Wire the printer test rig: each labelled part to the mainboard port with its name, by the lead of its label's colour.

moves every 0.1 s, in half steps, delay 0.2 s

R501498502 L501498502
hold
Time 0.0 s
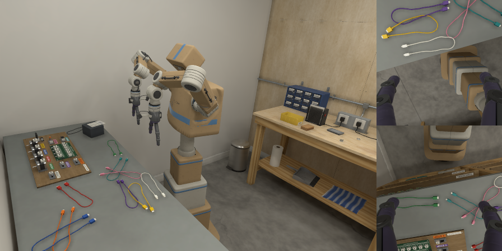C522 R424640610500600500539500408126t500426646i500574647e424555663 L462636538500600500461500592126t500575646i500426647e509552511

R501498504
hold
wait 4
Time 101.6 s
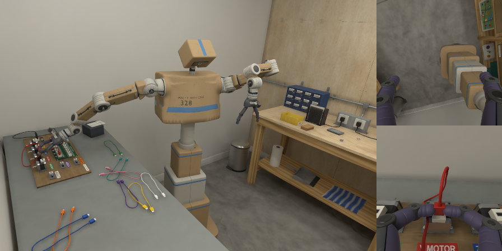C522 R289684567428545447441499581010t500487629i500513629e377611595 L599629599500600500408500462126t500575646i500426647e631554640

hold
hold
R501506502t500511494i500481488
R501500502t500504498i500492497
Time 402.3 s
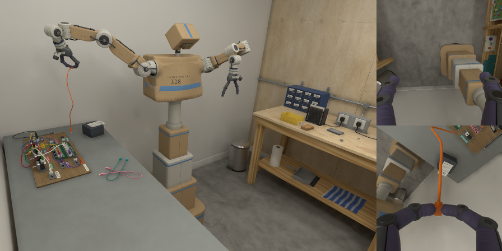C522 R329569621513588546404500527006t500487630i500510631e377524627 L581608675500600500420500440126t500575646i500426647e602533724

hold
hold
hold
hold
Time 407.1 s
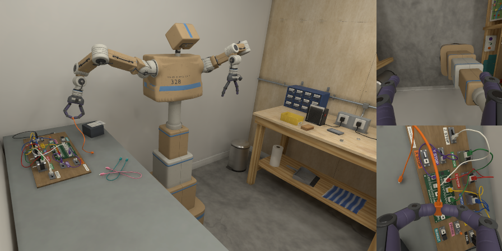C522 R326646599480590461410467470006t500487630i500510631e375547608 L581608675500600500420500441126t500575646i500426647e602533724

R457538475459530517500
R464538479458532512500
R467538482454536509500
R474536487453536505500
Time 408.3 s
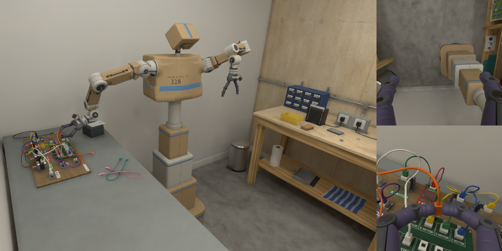C522 R312671595430532436429483569006t500487630i500510631e368592617 L581608675500600500420500440126t500575646i500426647e602533724

R511558515480512497500
R506548510
R501530504
R501514502500502500500
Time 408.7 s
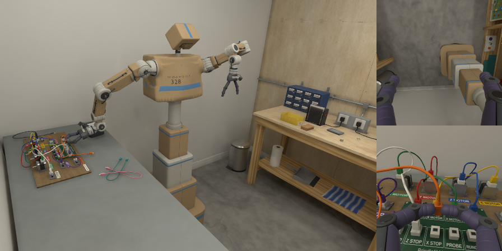C522 R314684598425523438436498577006t500487630i500510631e371605624 L581608675500600500420500440126t500575646i500426647e602533724

hold
hold
hold
R500504502500498498500
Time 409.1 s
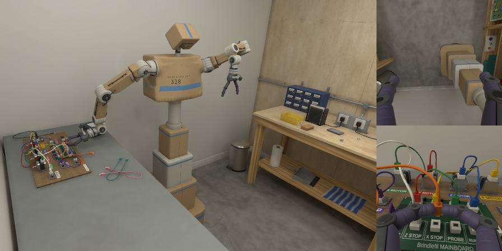C522 R314686598424523439437497578006t500487630i500510631e371607626 L581608675500600500420500440126t500575646i500426647e602533723

R500512500501498496500
R502514500501498494500
R502514500501500494500
R500510500
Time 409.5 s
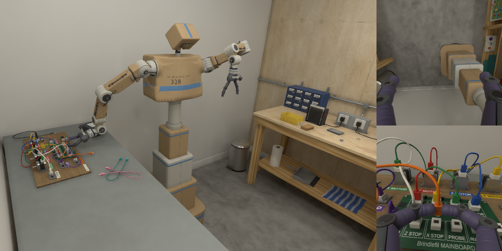C522 R314688598425526439436498577006t500487630i500510631e372608626 L581608675500600500420500441126t500575646i500426647e602533723

R500506502
R501504504
R501504502
R501502502
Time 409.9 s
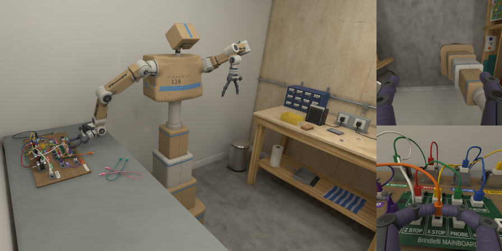C522 R314691597426527439436499577006t500487630i500510631e373610627 L581608675500600500420500441126t500575646i500426647e602533723

R500502502
R500504502
R500504502500500498500
R500506502501500496500
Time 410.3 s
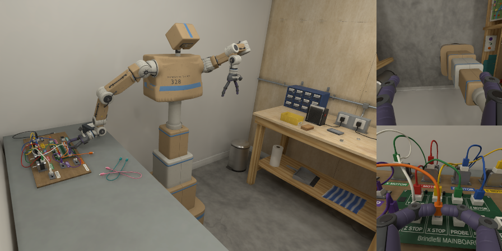C522 R314691597426527439436499577006t500487630i500510631e373611628 L581608675500600500420500440126t500575646i500426647e602533723

R500508502503500495500
R500510502505500495500
R498508501506500493500
R498510501504500493500
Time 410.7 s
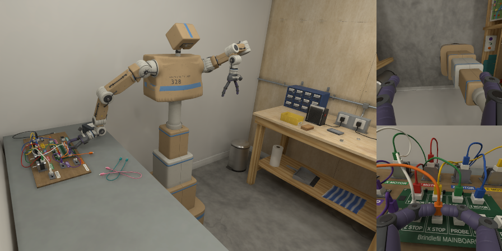C522 R314692597426530439436499577006t500487630i500510630e372610627 L581608675500600500420500441126t500575646i500426647e602533723

R498512501504500493500
R498514501506500493500
R498512500506500493500
R498512500505500495500
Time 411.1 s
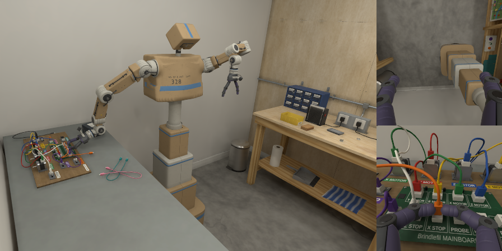C522 R314693597428534440436499577006t500487630i500510630e372608627 L581608675500600500420500441126t500575646i500426647e602533723

R496512499503500495500
R496514499503500495500
R496516499503500495500
Rt500516489i500476482
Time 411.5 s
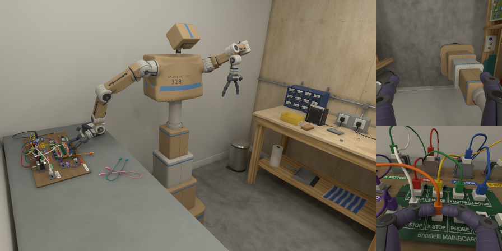C522 R314693597429538440436500577006t500487630i500510630e371607626 L581608676500600500420500441126t500575646i500426647e602533723

hold
R496516499502502499500
hold
hold
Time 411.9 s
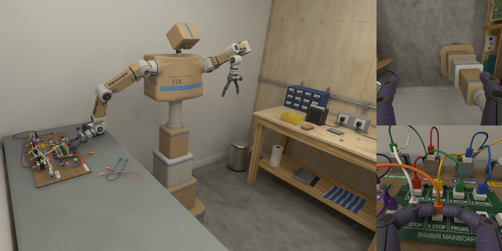C522 R314693597429539441436499577006t500487629i500510630e371607626 L581608676500600500420500440126t500575646i500426647e602533723

R496514499t500515490i500477484
R498506501t500508495i500488493
R497500503t500499500i500499500
R497498503t500498500i500502500
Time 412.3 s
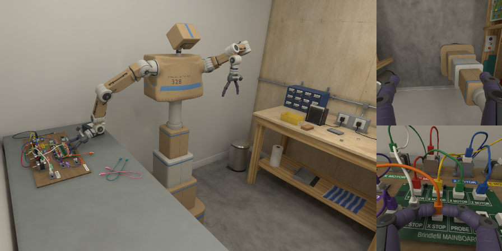C522 R314693597429539441436499577006t500487629i500510630e371606625 L581608675500600500420500441126t500575646i500426647e602533723

R499498504t500496500i500505500
R504496507t500491502i500511500
R510492511t500491502
R517482515t500496500
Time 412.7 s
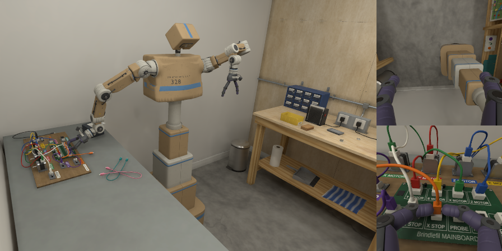C522 R314693598429540442436499577016t500481630i500514630e371605625 L581608675500600500420500441126t500575646i500426647e602533723

R520476517t500501499i500502500
R515482514
hold
hold
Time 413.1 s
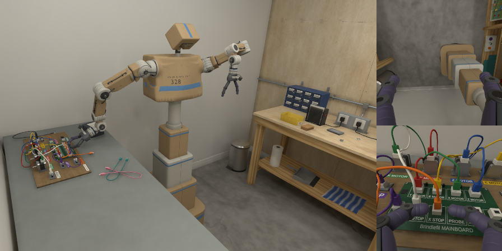C522 R318690601429540442436499577026t500478630i500521630e370603623 L581608675500600500420500441126t500575646i500426647e602533723

hold
hold
hold
hold
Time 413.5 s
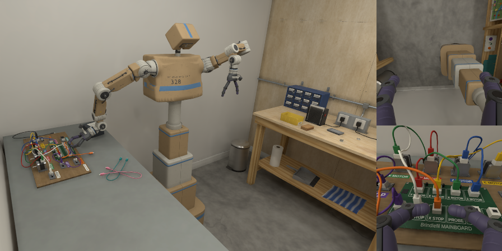C522 R318690601429540442436499577025t500479630i500521630e370603623 L581608675500600500420500441126t500575646i500426647e602533723

R506488508
R514478512
R523460514502496499500
R530444512509494498500
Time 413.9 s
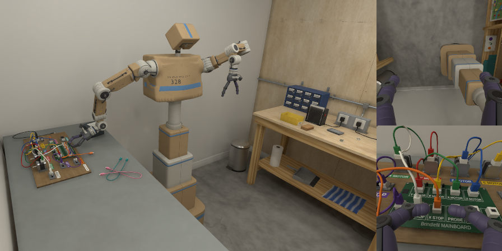C522 R319688602429540442436499577025t500479630i500521630e370601622 L581608675500600500420500441126t500575646i500426647e602533723

R522428493519490497500
R512422470527484492500
R507434456532482485500
R507450454534482478500
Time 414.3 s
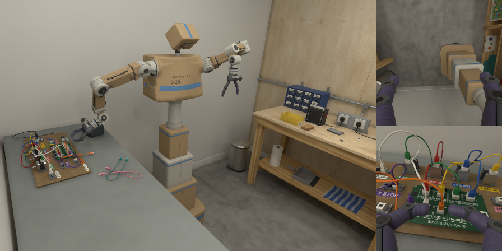C522 R324676600434549443431492572025t500479630i500520630e368587615 L581608675500600500420500440126t500575646i500426647e602533723

R511470464534486471500
R517484473533492467500
R521492482531498465500
R523492489531500465500
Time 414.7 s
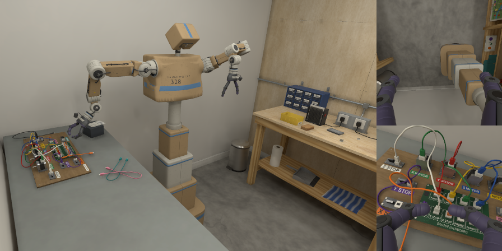C522 R327670592451572452423489562025t500479630i500520630e368563612 L581608675500600500420500441126t500575646i500426647e602533723

R528492497531502465500
R531494501531504465500
R535496507531504466500
R541498510531504466500
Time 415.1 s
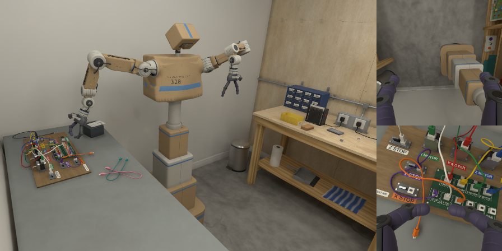C522 R333670590471591470422495562025t500479630i500520630e369552613 L581608675500600500420500441126t500575646i500426647e602533724

R546512513531504466500
R551532519530506468500
R552556521528504472500
R552572521525502475500
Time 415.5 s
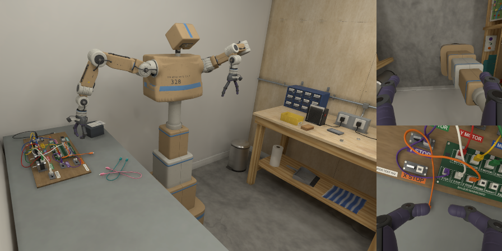C522 R342673593492599492423499564025t500479630i500520630e370552612 L581608675500600500420500441126t500575646i500426647e602533724

R543572519518502484500
R532564514513502491500
R518548509505500495500
R509530506
